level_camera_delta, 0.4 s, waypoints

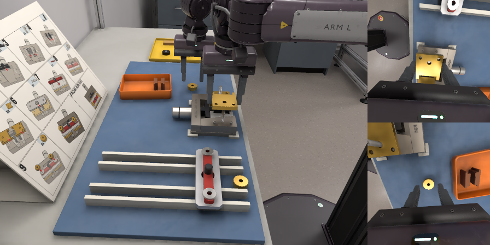R 34 395 780, -1 100 -1, -100 -1 5, 42. L 102 349 582, 0 100 0, -100 0 4, 58. Base. Camera 450, 1 59 81, 100 -2 0

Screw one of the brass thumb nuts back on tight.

R500504499 L500501499500500500490 B500500500
